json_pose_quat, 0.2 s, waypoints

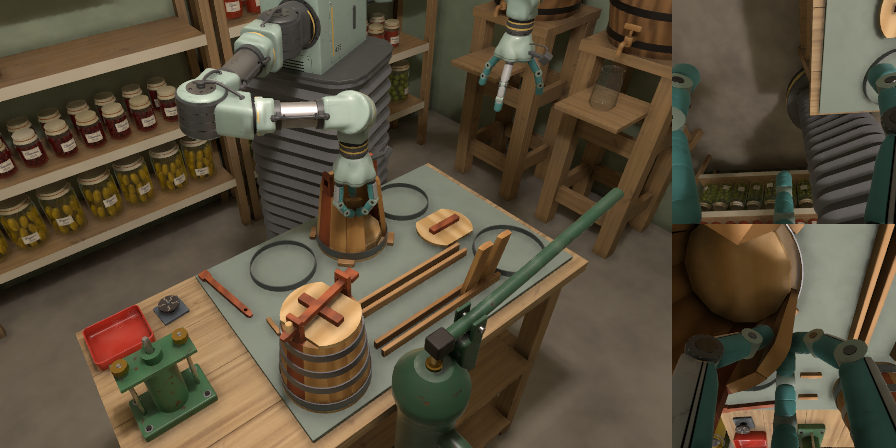R 344 -429 159, 0 -1 -100, 56 -83 1, 11, tips 0 -19 147, 8 7 144, -8 7 144. L 544 27 276, 0 0 -100, 0 -100 0, 142, tips 0 82 147, 71 -41 147, -71 -41 147. Base. Camera 742 -1198 856, -38 66 -65, 88 47 -4
{"right": {"position": [0.344, -0.429, 0.159], "rotation": [0.004, 0.955, 0.295, -0.001], "gripper": 0.011, "thumb": [0.000, -0.019, 0.147], "index": [0.008, 0.007, 0.144], "middle": [-0.008, 0.007, 0.144]}, "left": {"position": [0.544, 0.027, 0.276], "rotation": [0.000, -1.000, -0.001, 0.001], "gripper": 0.142, "thumb": [0.000, 0.082, 0.147], "index": [0.071, -0.041, 0.147], "middle": [-0.071, -0.041, 0.147]}, "base": [0.000, 0.000, 0.000]}

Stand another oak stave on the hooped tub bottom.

{"right": {"rotation": [0.005, 0.955, 0.295, 0.002], "gripper": 0.017, "thumb": [0.000, -0.023, 0.146], "index": [0.013, 0.008, 0.144], "middle": [-0.012, 0.008, 0.144]}, "left": {"position": [0.544, 0.026, 0.277], "rotation": [0.000, -1.000, -0.001, 0.000]}, "base": [0.000, 0.000, 0.001]}
